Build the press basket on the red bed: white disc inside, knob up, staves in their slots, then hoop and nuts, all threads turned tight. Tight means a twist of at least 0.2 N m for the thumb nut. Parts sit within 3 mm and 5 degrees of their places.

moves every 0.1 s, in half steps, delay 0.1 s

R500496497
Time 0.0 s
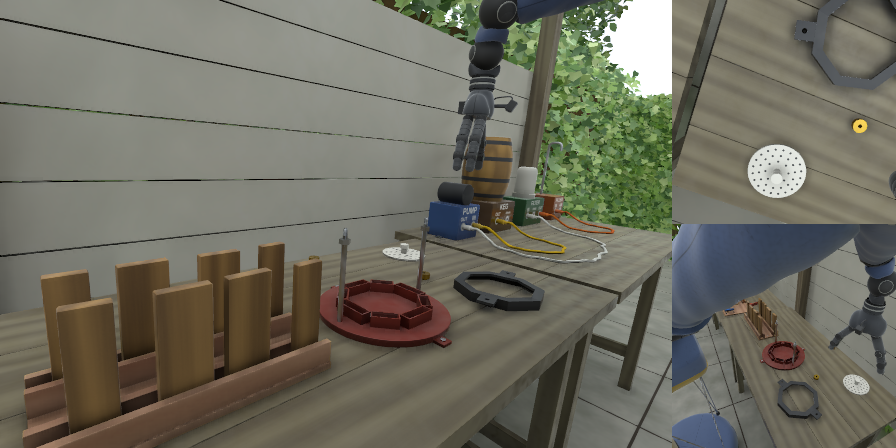C511 R588503485501600500447500415152t500408677i515590678m485590678e687384449

R494504501500498500500
R488516506500492500500t500501500i500499500m500499500
R483526510500488500500t500509500i500491500m500491500
R482528511500488500500t500512500i500488500m500488500
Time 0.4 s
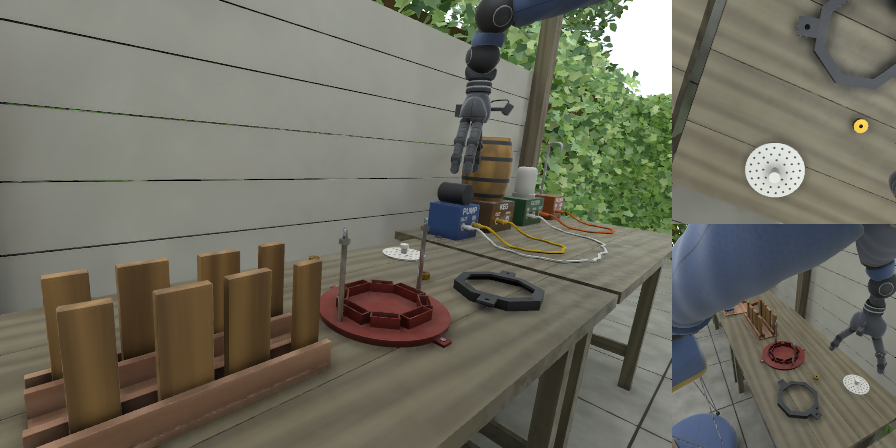C511 R586507486501600499452500413152t500412677i515587679m485587679e683384452

R480526513502488501500t500511499i500489499m500489499
R480526513502488501500t500508499i500490499m500490499
R482528511502488501500t500506500i500489500m500489500
R480528510502488501500t500506500i500488500m500488500
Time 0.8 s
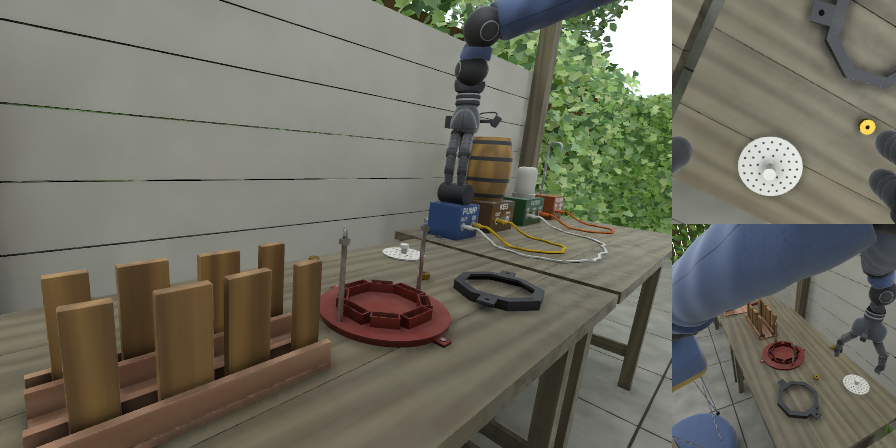C511 R581514490501600500460500408124t500425677i515571678m485571678e677386455

R480526510500488500500t500506500i500488500m500488500
R480526513500488500500t500507500i500488500m500488500
R480526513500488503500t500508500i500488500m500488500
R482526511500488503500t500509500i500488500m500488500
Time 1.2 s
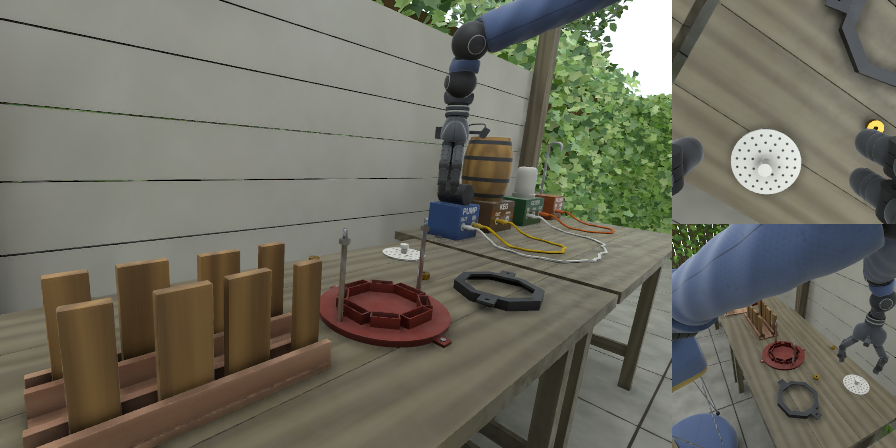C511 R577521493501600499469500405101t500433677i515556678m485556678e670388459

R482526511502488501500t500509500i500488500m500488500
R479528512502488501500t500509500i500488500m500488500
R480528510500488500500t500510500i500488500m500488500
R482526511500488500500t500510500i500488500m500488500
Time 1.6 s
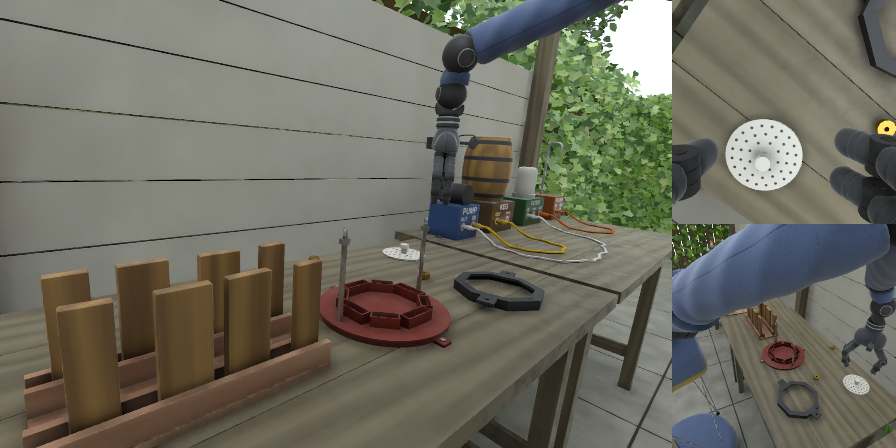C511 R572528496501600499478499402074t500445677i515541678m485541678e663390462

R480526513502488501500t500511500i500489500m500489500
R480526513502488501500t500512500i500495500m500495500
R482526511500490503500t500512500i500496500m500496500
R482526511500488503500t500512500
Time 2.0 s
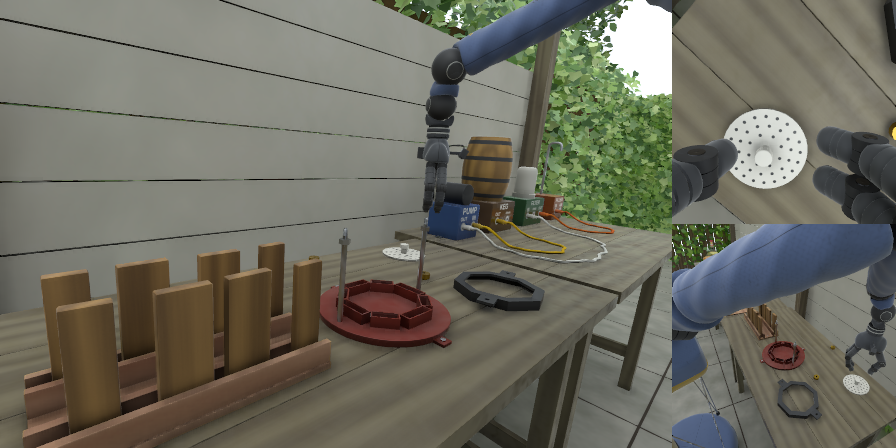C511 R568534500501600499487499401051t500459677i515532678m485532678e656392465

R482528511502488501500t500503499i500496499m500496499
R480526513502488501500t500511497i500489498m500489498
R479528512500488500500t500503500i500498500m500498500
R482526511500488500500t500512498i500494499m500494499
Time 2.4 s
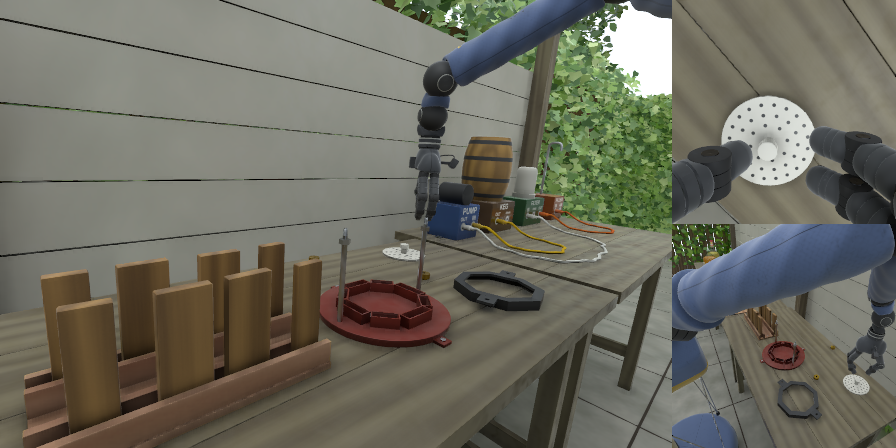C511 R563542503501600499496499400033t500469675i515525677m485525677e649394468

R482526511502488501500t500499501i500505501m500505501
R482526511502488501500i500505501m500505501
R480526513500488503500
R482528511500488503500t500498501
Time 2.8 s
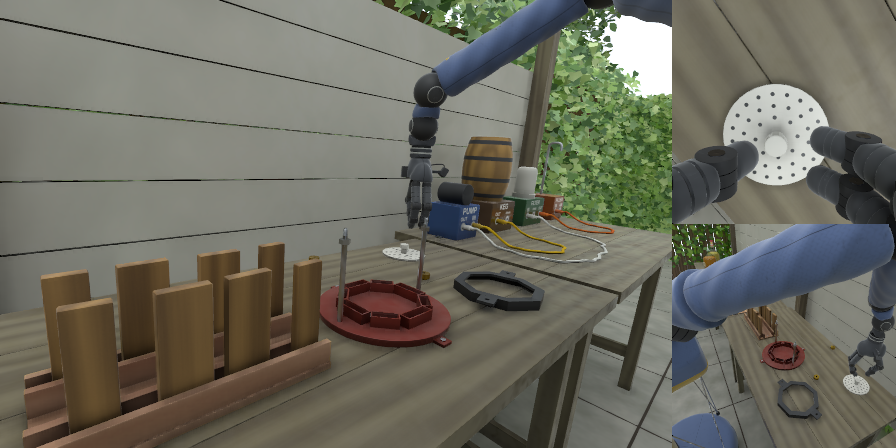C511 R558548506500600499506499400037t500469676i515529678m485529678e641397470

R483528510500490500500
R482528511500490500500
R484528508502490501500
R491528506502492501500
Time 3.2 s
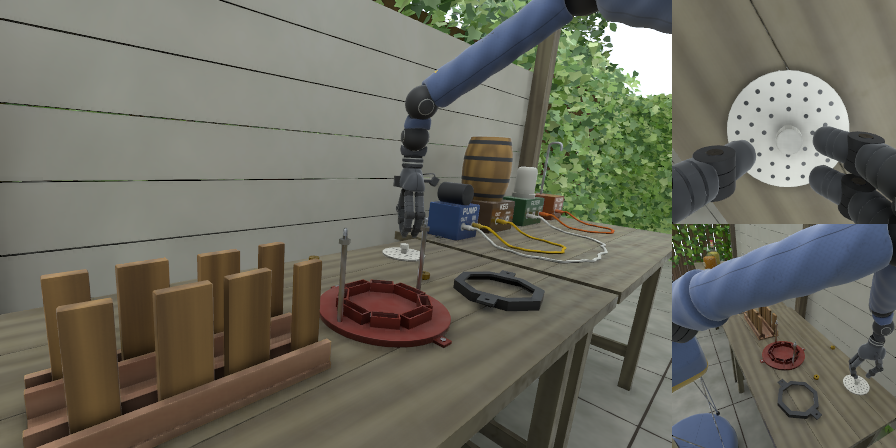C511 R554556509501600499514499401039t500468677i515530678m485530678e634401472

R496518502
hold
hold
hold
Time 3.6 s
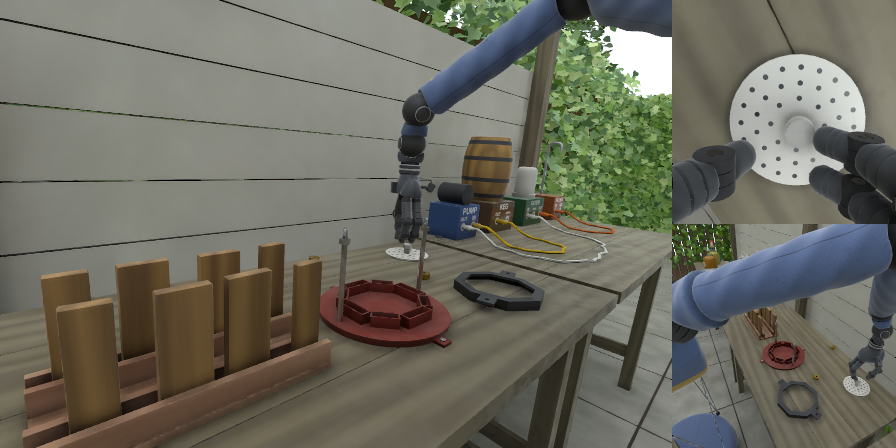C511 R554558510501600499515499401039t500468677i515530678m485530678e632402472

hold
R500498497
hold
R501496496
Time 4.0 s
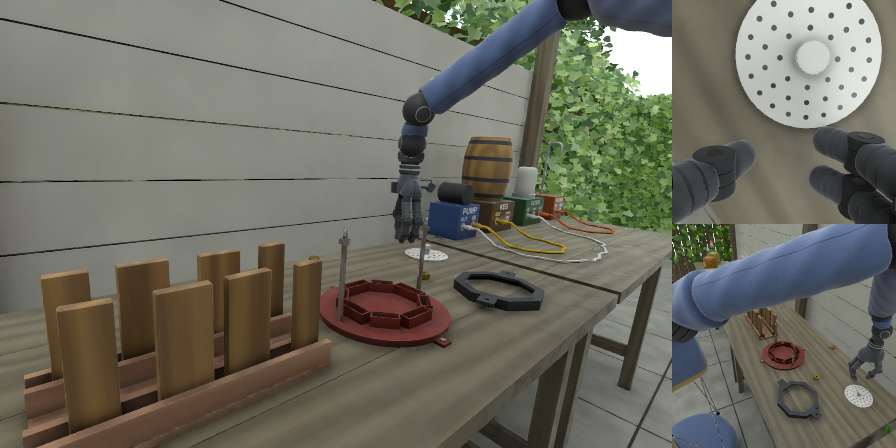C511 R554558510501600499515499401039t500468677i515530678m485530678e632402472

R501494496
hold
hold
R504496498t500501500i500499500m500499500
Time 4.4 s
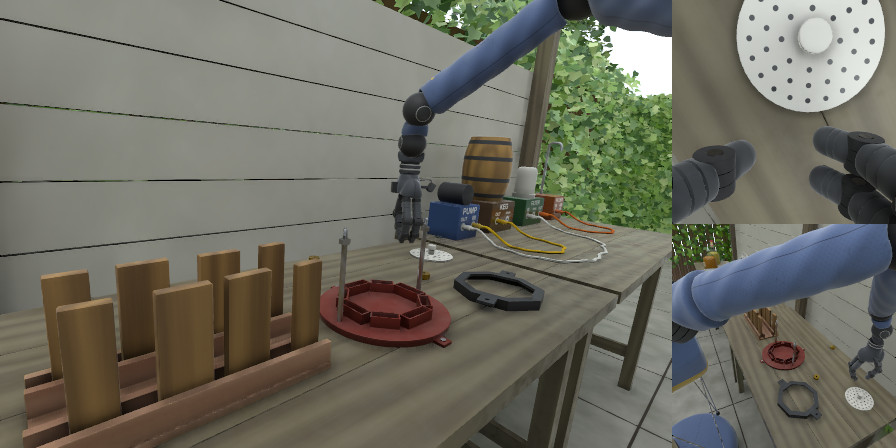C511 R554558510500600499515499401039t500468677i515530678m485530678e633402472

R520500497t500503499i500498499m500498499
R540502497t500512497i500491498m500491498
R558504499t500502500i500499500m500499500
R568504499500502500500t500510497i500492498m500492498
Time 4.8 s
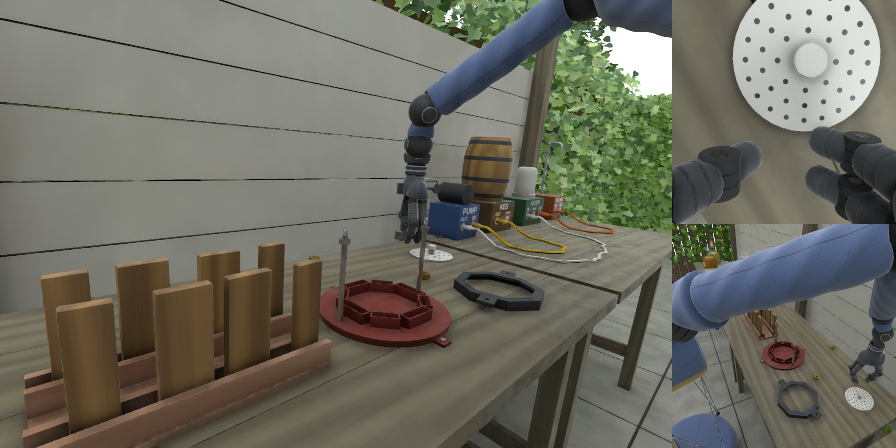C511 R562559510500600499515499401027t500476675i515525677m485525677e640402472

R571506498t500498501i500501501m500501501
R564508498t500506498i500496499m500496499
R544518498t500495502i500503501m500503501
R521528498t500500502i500498501m500498501
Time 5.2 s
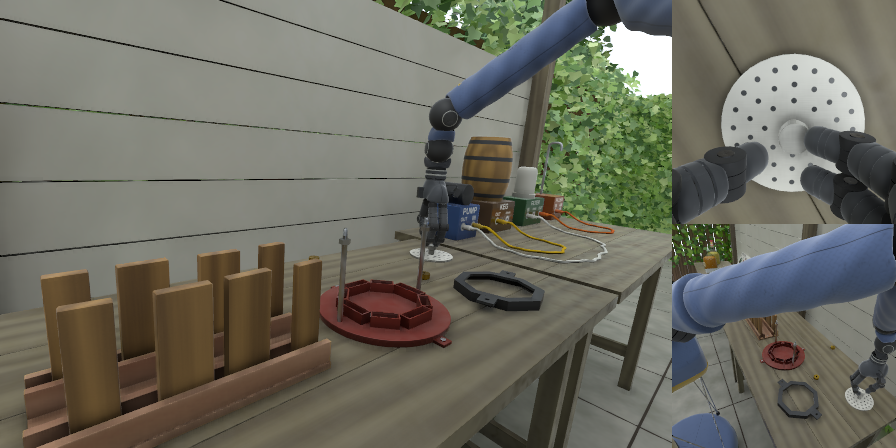C511 R575563510500600499515499401022t500478675i515523677m485523677e651405472

R507530498t500501502
R502526497i500497501m500497501
R500512497t500505500i500495500m500496500
Rt500499500i500499500m500499500
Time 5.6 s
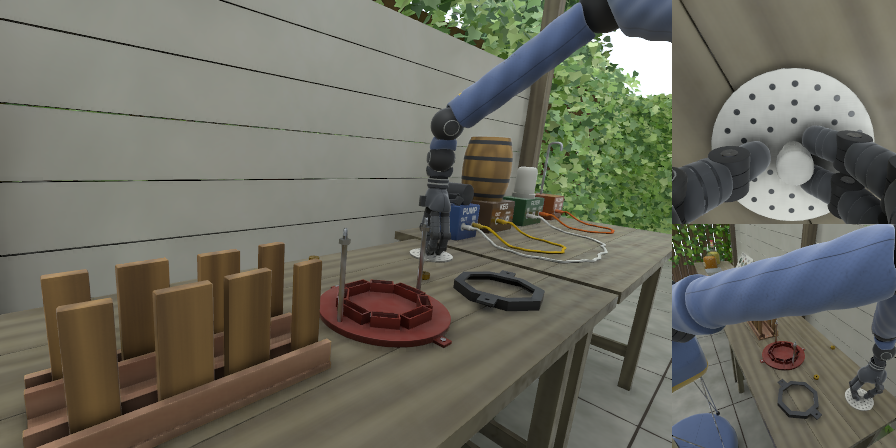C511 R576567510501600499515499401020t500479676i515521678m485521678e650407474

R502508497t500510496i500492497m500492497
Rt500520491i500485494m500485494
Rt500525488i500480492m500480492
R501500498
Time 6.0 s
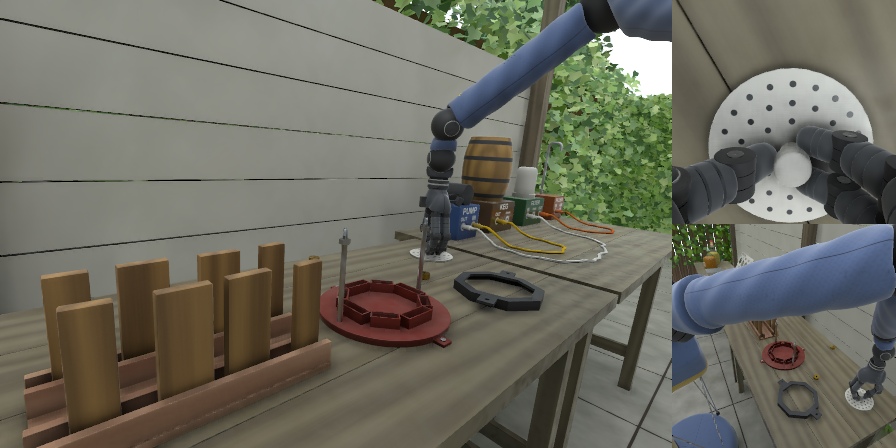C511 R576568510501600499515499401010t500485674i515517676m485518676e650408474

R501478498i500482493m500481493
R498456493
R478444469
R459448444
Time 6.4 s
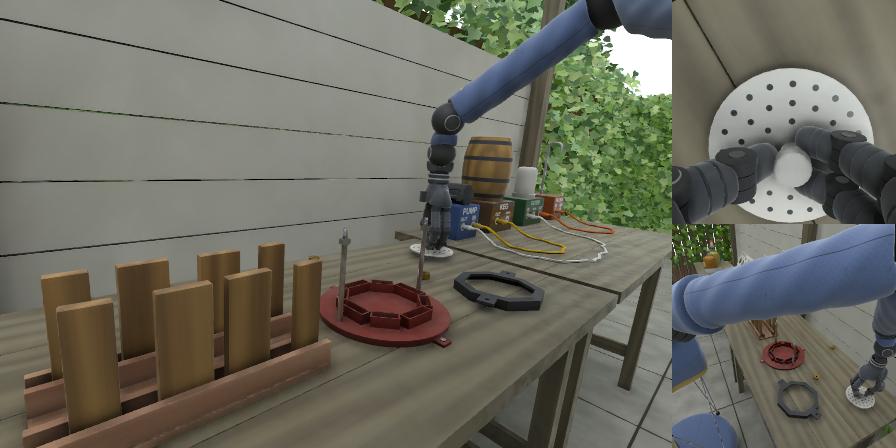C511 R574561507500600499515499401010t500485674i515517676m485517676e652404472

R443464430
R437480420500500500500
R437490418
R437490418
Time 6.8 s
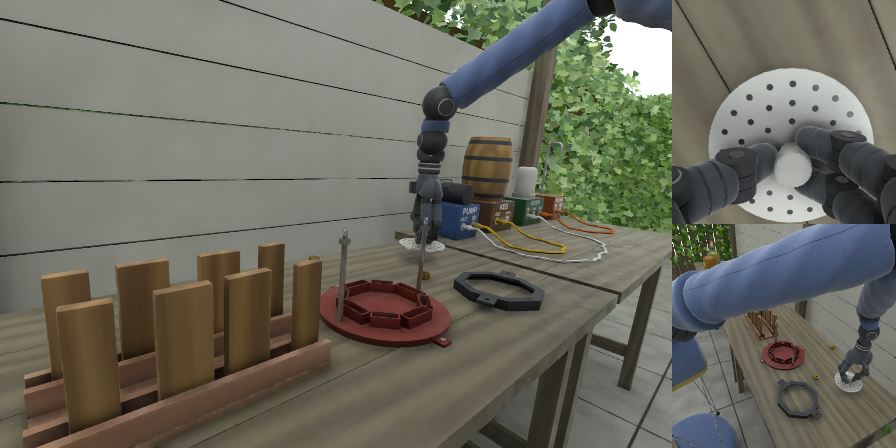C511 R560556491500600500515500401010t500485674i515517676m485517676e643399470

R437490418
R435490416
R438492416
R439492414
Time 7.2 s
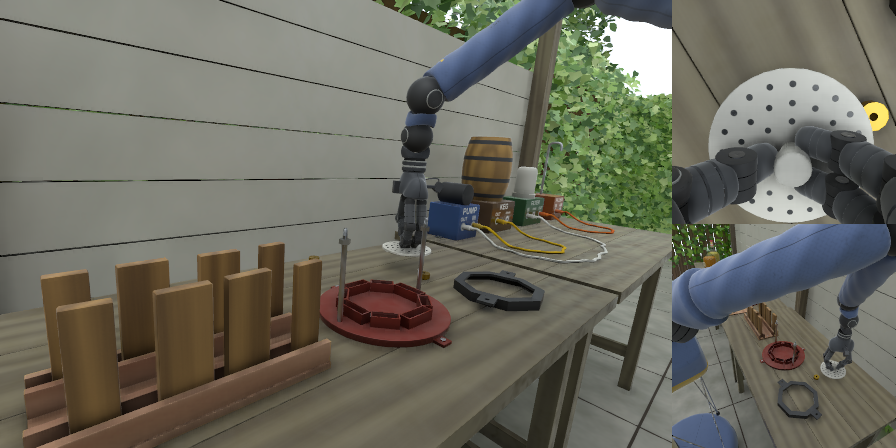C511 R546555473501600500515500401010t500485674i515517676m485517676e628396469

R440490417
R441490416e444510501
R442492414e452524507
R446492412e446514499
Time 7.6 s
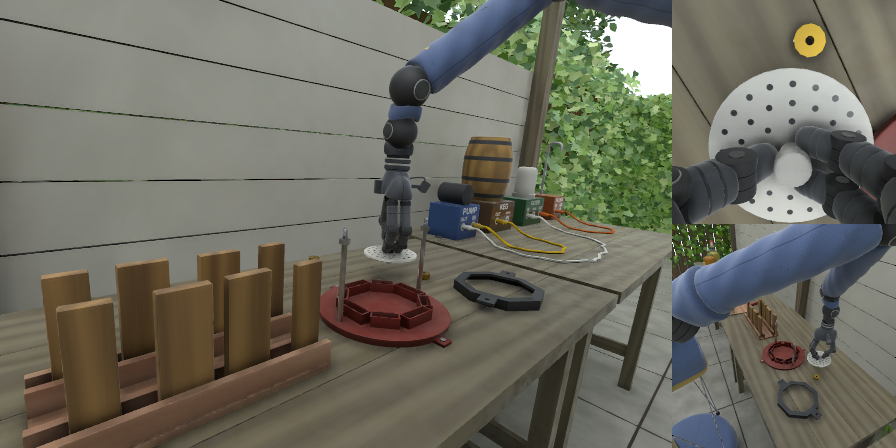C511 R533553454501600500514500401010t500485674i515517676m485517676e615396468

R447490410499498502500e439506492
R448490406e446524502
R458492403e449526502
R469492402e443508490
